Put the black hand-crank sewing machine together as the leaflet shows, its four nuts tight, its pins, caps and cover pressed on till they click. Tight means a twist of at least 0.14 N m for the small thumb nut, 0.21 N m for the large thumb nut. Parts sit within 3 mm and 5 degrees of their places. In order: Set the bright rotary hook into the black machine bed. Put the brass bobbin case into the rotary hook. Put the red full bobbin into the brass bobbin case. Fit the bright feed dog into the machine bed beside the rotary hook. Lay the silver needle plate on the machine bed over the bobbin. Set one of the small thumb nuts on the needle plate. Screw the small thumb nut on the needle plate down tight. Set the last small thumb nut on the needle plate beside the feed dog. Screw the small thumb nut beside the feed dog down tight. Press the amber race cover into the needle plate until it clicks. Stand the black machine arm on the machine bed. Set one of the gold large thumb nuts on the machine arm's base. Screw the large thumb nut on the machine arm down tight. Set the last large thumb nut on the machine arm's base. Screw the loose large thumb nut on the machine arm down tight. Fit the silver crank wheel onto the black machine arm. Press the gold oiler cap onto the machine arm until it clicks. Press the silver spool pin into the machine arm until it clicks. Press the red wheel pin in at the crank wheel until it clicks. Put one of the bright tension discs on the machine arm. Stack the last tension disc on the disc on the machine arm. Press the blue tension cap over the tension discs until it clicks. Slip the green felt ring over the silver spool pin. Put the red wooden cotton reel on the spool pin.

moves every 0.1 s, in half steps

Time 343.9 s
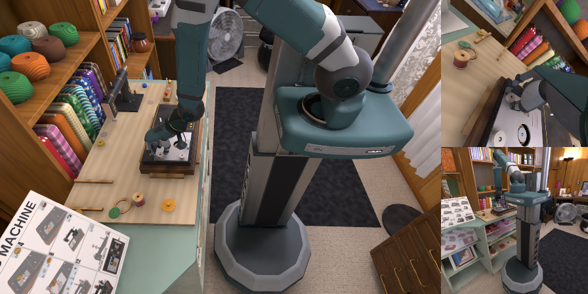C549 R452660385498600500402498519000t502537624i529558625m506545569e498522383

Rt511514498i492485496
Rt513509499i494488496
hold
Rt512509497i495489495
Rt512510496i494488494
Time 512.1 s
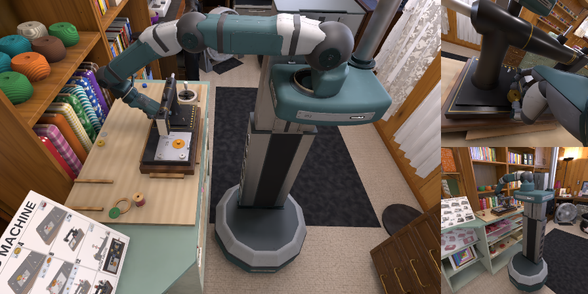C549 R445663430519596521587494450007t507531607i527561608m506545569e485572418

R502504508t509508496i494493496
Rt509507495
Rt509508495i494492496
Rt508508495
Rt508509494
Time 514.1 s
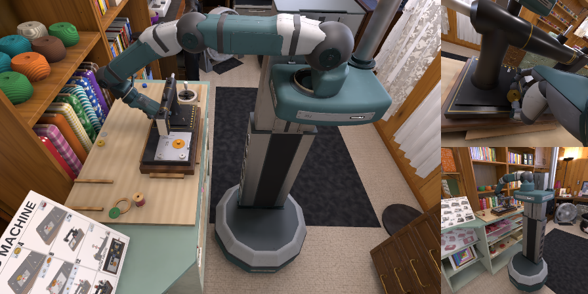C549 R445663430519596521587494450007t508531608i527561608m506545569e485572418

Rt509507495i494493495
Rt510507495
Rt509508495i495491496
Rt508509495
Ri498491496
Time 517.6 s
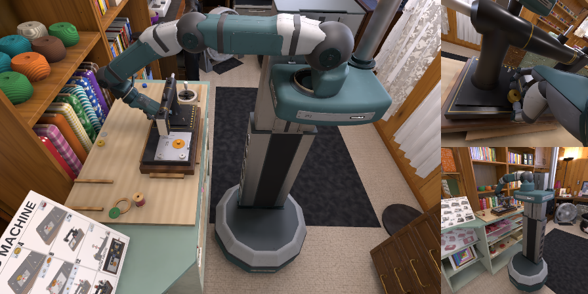C549 R446663430519596521586493450006t505531606i529560607m506545569e485572418

Rt508508498i495493497
hold
Rt509507497i494493496
Rt509507496i494493496
Rt510507496
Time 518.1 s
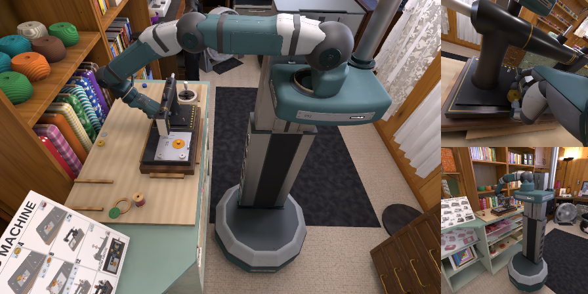C549 R445663430519596521587494450007t508532608i526562608m506545569e485572418

Rt510507495i495492495
Rt509508495i495491496
Rt508509494
hold
Rt502498498i499503501
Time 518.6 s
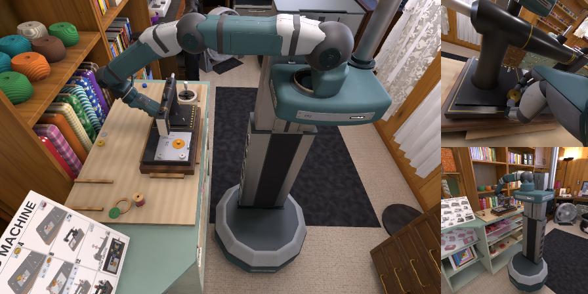C549 R445663430520596521587493450011t517528608i518564608m506545569e485572418

Rt501496498i499506500
Rt499497499i500506501
Rt495499499i505503500
Rt489501500i510499500
Rt486503500i513496500
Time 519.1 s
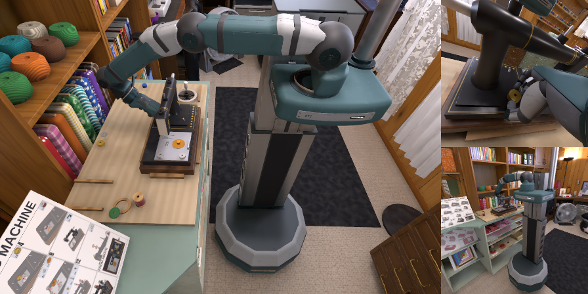C549 R446663430519596521586493450017t513525607i522569608m506545569e485572418

Rt489504500i509495500
Rt497507499i503493499
Rt504510498i496490497
Rt508512497i494488496
Rt508508498i495492497
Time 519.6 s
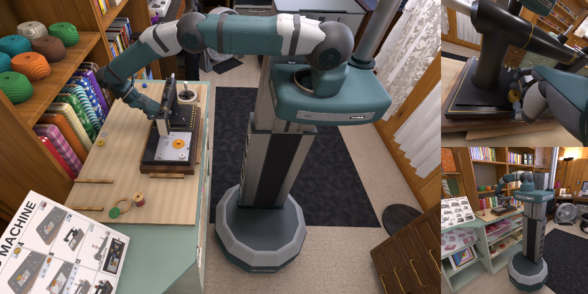C549 R445663430519596521586493450006t505531606i529561607m506545569e485572418

Rt508507498
Rt509507497i495493496
Rt509507497i495493496
Rt509507496i494493496
Rt510507495i494493495
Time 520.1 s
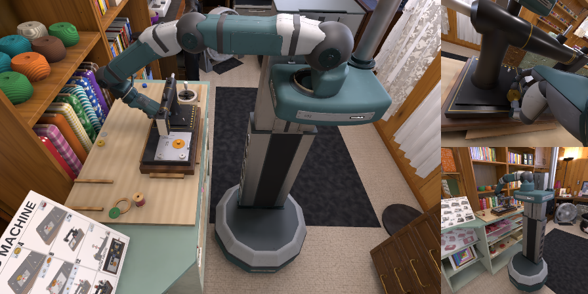C549 R445663430519596521587494450008t510531608i525563609m506545569e485572418

Rt509508495i494492495
Rt509508494
Ri498491496
Rt502498498i498501501
Rt501497498i499505501
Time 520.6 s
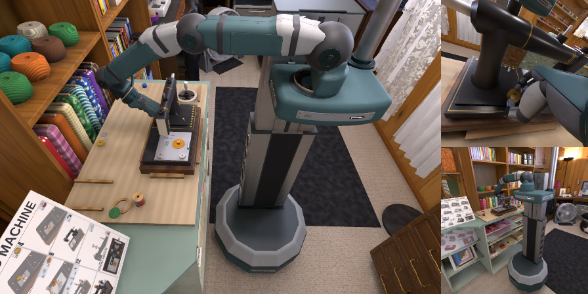C549 R445663430520596521587493450012t518528608i518564607m506545569e485573418

Rt500496499i499506501
Rt497498499i503504500
Rt491500500i508501500
Rt486502500i512497500
Rt487503500i512495500
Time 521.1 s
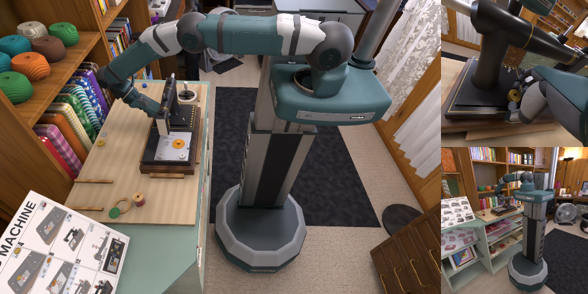C549 R446663430519596521586493450017t510525607i524569608m506545569e485572418

Rt494505499i506494499
Rt502509499i499491498
Rt507512497i494489496
Rt509510498i494490496
Ri495493497
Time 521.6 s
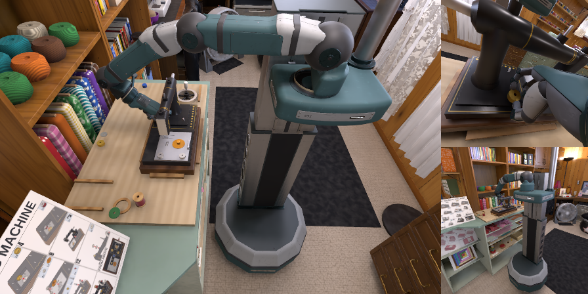C549 R445663430519596521586493450006t506532606i528560607m506545569e485572418

Rt508507498
Rt508507497i495493496
Rt509507496i495493496
Rt509507496i494493496
Rt509507495i494492495
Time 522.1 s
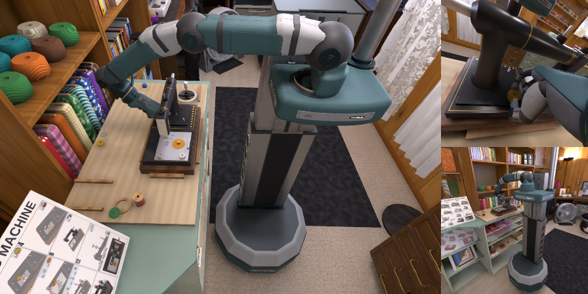C549 R445663430519596521587493450009t511531608i524563608m506545569e485572418

Rt509508495i495491496
hold
Rt503498498i498501500
Rt502498498i499504501
Rt501497498i499506501
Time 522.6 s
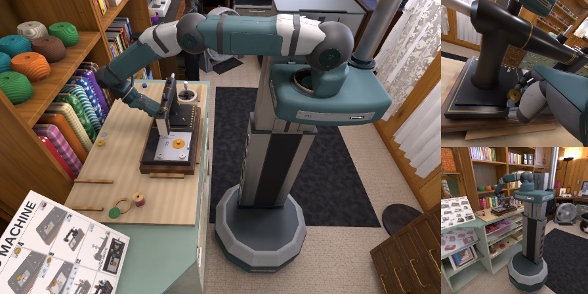C549 R445663430520596521586493450013t518527608i518565608m506545569e485572418

Rt499498499i501505500
Rt493499500i506502500
Rt488501500i511498500
Rt486503500i512495500
Rt491504500i508494500
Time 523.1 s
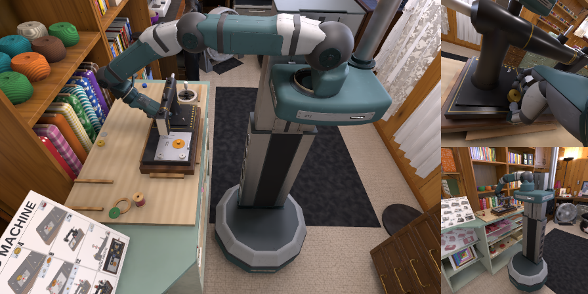C549 R446663430519596521586493450015t508526607i527568608m506545569e485572418

Rt498507499i501492498
Rt505511498i496490497
Rt507512497i494489496
Rt508508498i495492497
Rt508507498i495493497
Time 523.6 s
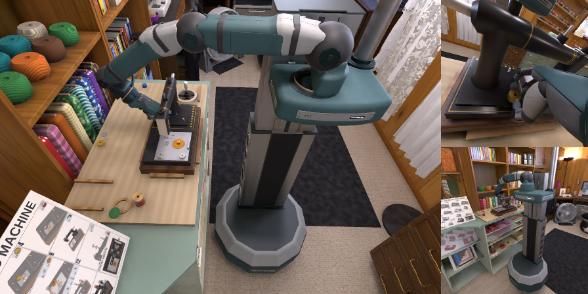C549 R445663430519596521586493450005t506532607i528560608m506545569e485572418

Rt509507497
Rt509507496i495493496
Rt509507495i494493495
Rt510507495
Rt509508495i495492495
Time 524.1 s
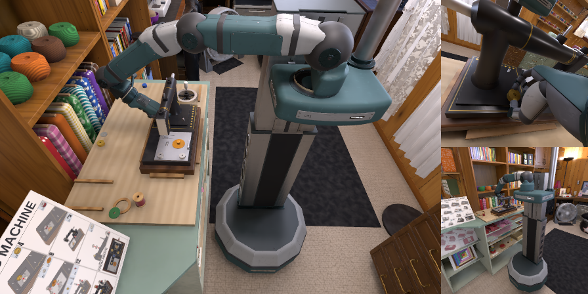C549 R445663430519596521586493450009t512530608i522564608m506545569e485572418

Rt508509495i497491496
hold
Rt502498498i498502501
Rt501497498i499506501
Rt500497498
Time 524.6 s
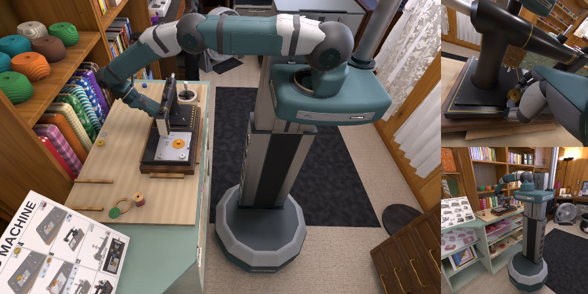C549 R445663430520596521586493450014t518526608i517566608m506545569e485573418

Rt496498499i504504500
Rt490500500i509500500
Rt487502500i513496500
Rt488504500i510495500
Rt495506499i504493499
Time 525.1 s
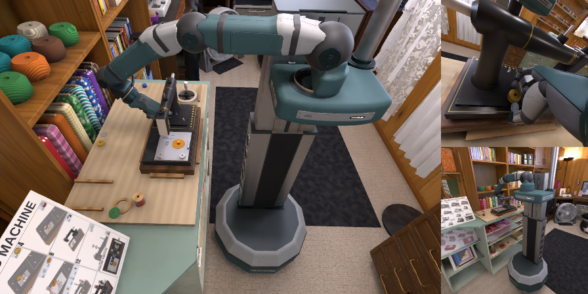C549 R446663430519596521586493450014t505526607i529566608m506545569e485572418

Rt502510498i497490497
Rt507512497i494488496
Rt509509499
Rt508507498
Rt509507498i495493497
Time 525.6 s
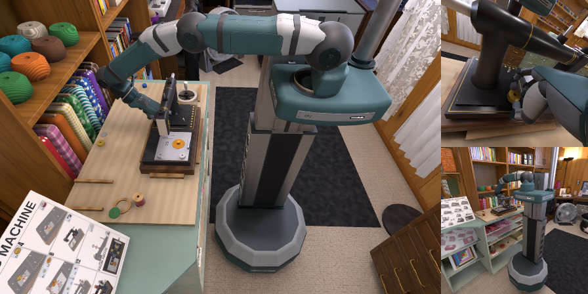C549 R445663430519596521587494450006t506532607i528560608m506545569e485572418

Rt509507497i494494496
Rt509507496
Rt509507495i494493495
Rt509507495
Rt509508495i496491496
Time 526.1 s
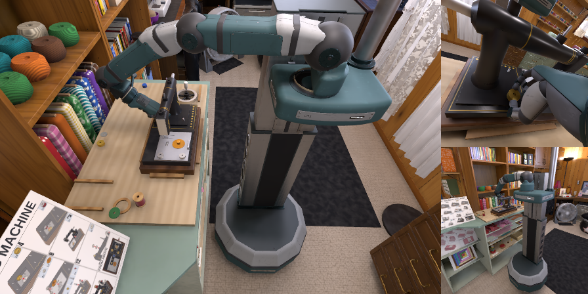C549 R445663430519596521587493450010t513530608i521565608m506545569e485572418

hold
Rt503498498i497501500
R504504510t502497498i498504501
Rt502496499i499506501
Rt499498499i502505500
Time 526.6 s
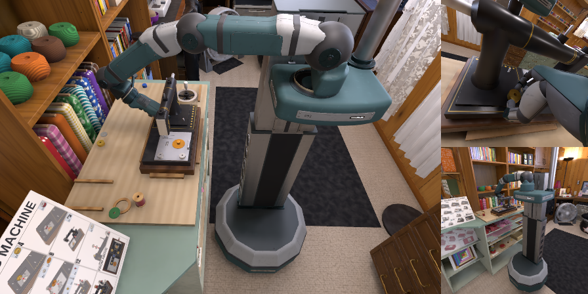C549 R446663430520596521586493450015t518526607i517567608m506545569e485572418

Rt493500500i507502500
Rt487502500i511498500
Rt486503500i512495500
Rt492505499i507494499
Rt500508499i500491498
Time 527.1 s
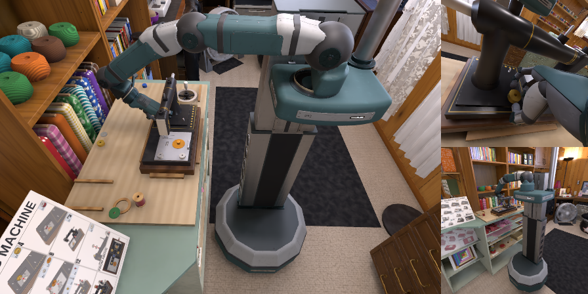C549 R446663430519596521586493450014t505527607i529567608m506545569e485572418

Rt506512498i495489497
Rt508512497i494489496
Rt508508498i495493497
Rt508507497
Rt509507497i495493496
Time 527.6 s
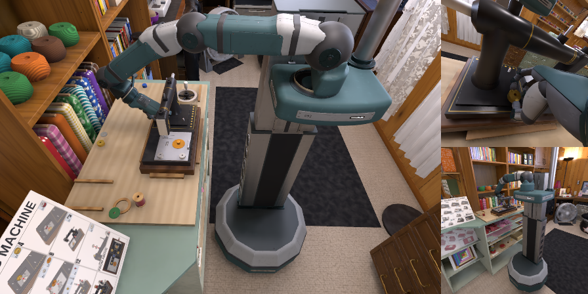C549 R445663430519596521586493450007t507531607i527561608m506545569e485572418

Rt509507496i495493496
Rt510507496i494493496
Rt510507495
Rt509508495i495491496
Rt508509494i497491496
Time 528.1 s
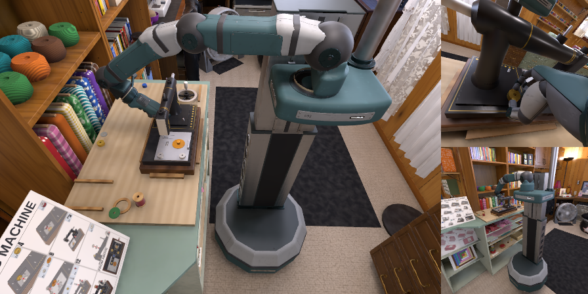C549 R445663430520596521586493450010t514529609i521564608m506545569e485572418

hold
Rt502498498i499503501
Rt501497498i499506501
Rt499497499i500506501
Rt495499499i505504500
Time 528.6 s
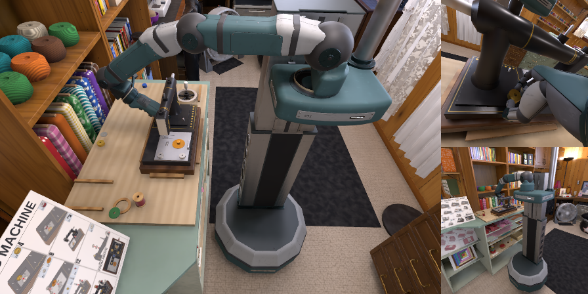C549 R446663430520596521586493450016t518525607i517568608m506545569e485572418

Rt489501500i510499500
Rt486503500i512496500
Rt489504500i509495500
Rt497507499i503493499
Rt504510498i497490497
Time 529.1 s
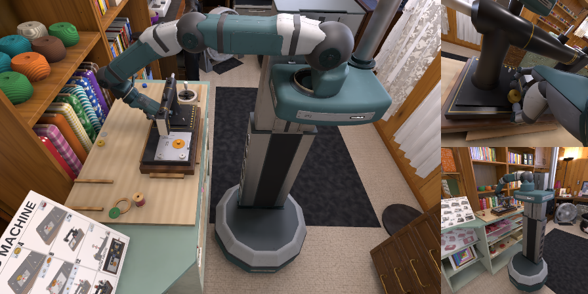C549 R446663430519596521586493450011t503529607i530564608m506545569e485572418

Rt508512497i494488496
Rt509509498
Ri495493497
Rt509507497
Rt509508496i495494495
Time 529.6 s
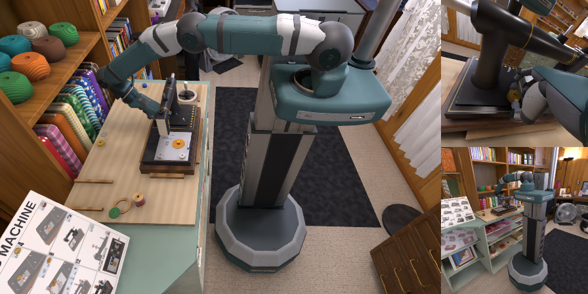C549 R445663430519596521587494450007t507531608i527561608m506545569e485572418

Rt509508495i494493495
Rt510507495i494493495
Rt510508495i495492496
Ri497491496
Rt507509494
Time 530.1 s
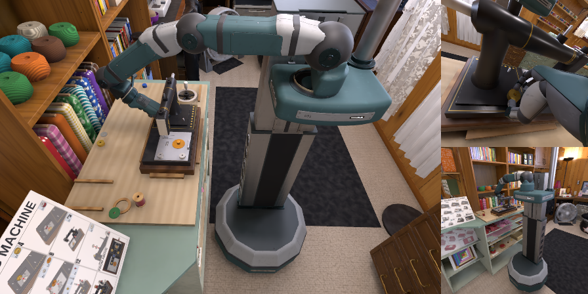C549 R445663430520596521586493450011t516529609i519564608m506545569e485573418

Rt502498498i498502501
Rt501497498i499505501
Rt500497499i499506501
Rt497498499i503504500
Rt491500500i508501500
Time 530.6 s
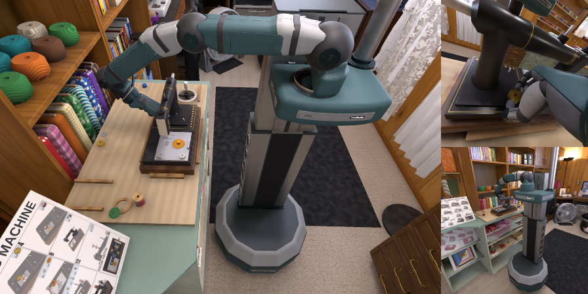C549 R446663430520596521586493450017t518525607i518569608m506545569e485572418

Rt487502500i512497500
Rt487503500i511495500
Rt493505499i505494499
Rt501509499i499491498
Rt507512497i495489496
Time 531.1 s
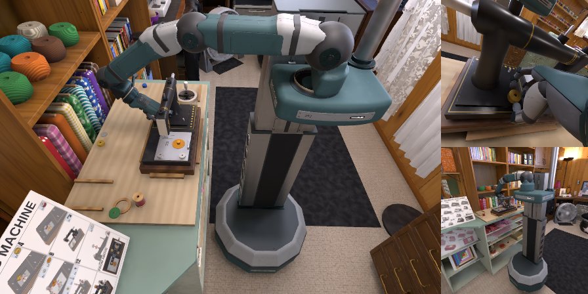C549 R446663430519596521586493450009t504529606i530563607m506545569e485572418

Rt509510498i494490497
Ri495493497
Rt508507498
Rt508508497i495493496
Rt509508496i495493496
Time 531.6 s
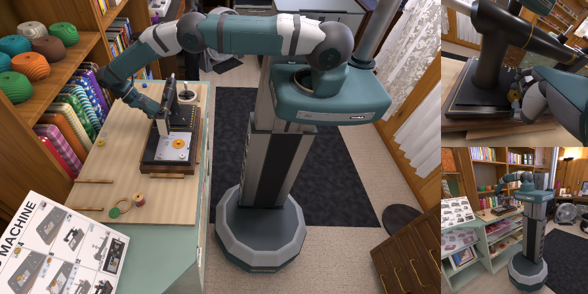C549 R445663430519596521586494450007t508531608i526561608m506545569e485572418

Rt510508495i495493495
Rt510508495i495492496
Rt509508494
Rt508509494i497491496
Rt503498498i498501500
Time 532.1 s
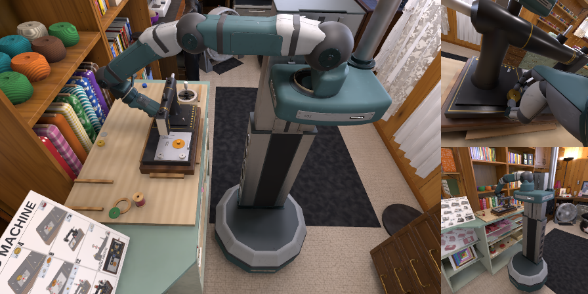C549 R445663430520596521586493450011t516529609i519564608m506545569e485573418

Rt502498498i498504500
Rt501497498i499506501
Rt499498499i501505501
Rt494499499i506502500
Rt488501500i511498500
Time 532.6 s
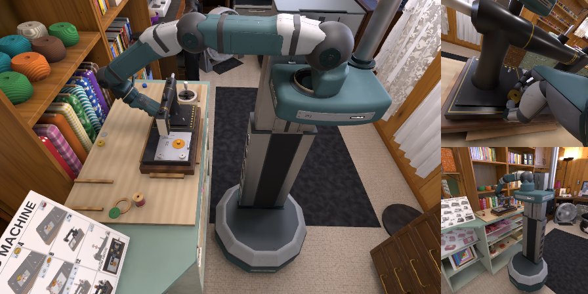C549 R446663430520596521586493450017t517525607i519569608m506545569e485572418

Rt486503500i512496500
Rt490504500i508495500
Rt498508499i501492498
Rt505511498i496489497
Rt508512497i494488496
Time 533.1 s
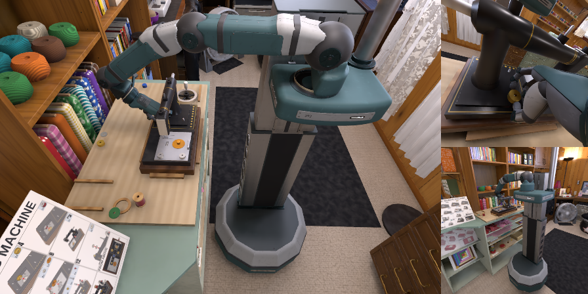C549 R446663430519596521586493450009t504530606i530562607m506545569e485572418

Rt508508498i495492497
Rt508507498
Rt509507497i495494496
Rt509508496i494494496
Rt510507496
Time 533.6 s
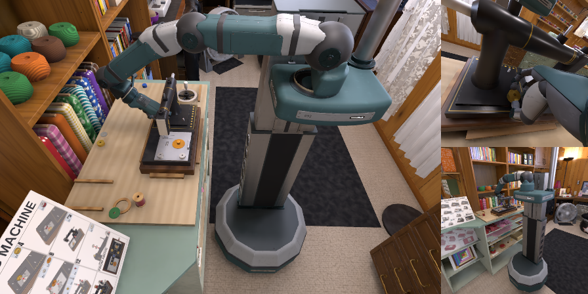C549 R445663430519596521587494450007t508531608i526562608m506545569e485572418

Rt510507495i495492495
Rt509508495i496491496
Rt508509494
hold
Rt503498498i498502500
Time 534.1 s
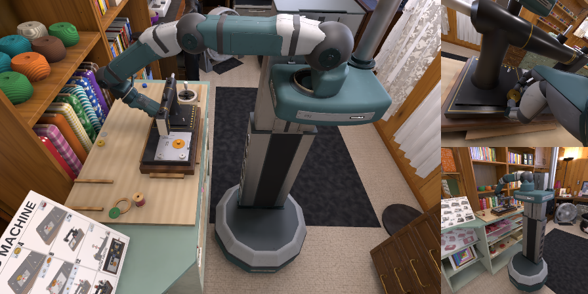C549 R445663430520596521587493450011t517528608i519564607m506545569e485573418

Rt502497498i498506501
Rt501497499
Rt496498499i503504500
Rt490500500i509500500
Rt486502500i513496500
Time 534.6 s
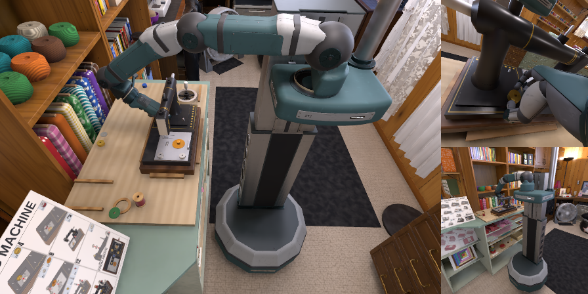C549 R446663430520596521586493450017t514525607i521569608m506545569e485572418

Rt489504500i511495500
Rt495506499i504493499
Rt503510498i498491497
Rt507512497i494488496
Rt509509498
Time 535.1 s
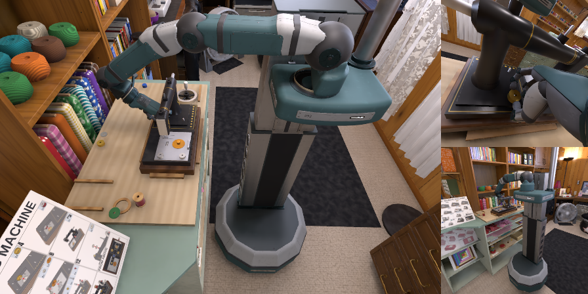C549 R446663430519596521586493450006t505531606i529560607m506545569e485572418

Ri495493497
hold
Rt508508496i494494496
Rt509508496
Rt510507495i494493496
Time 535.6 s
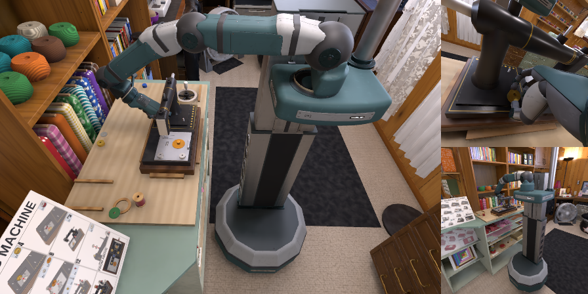C549 R445663430519596521586493450007t508531608i526562608m506545569e485572418

Rt510508495i495492496
Rt509508495i495491496
Rt507509494
Rt503498498i498501500
Rt501498498i499505501
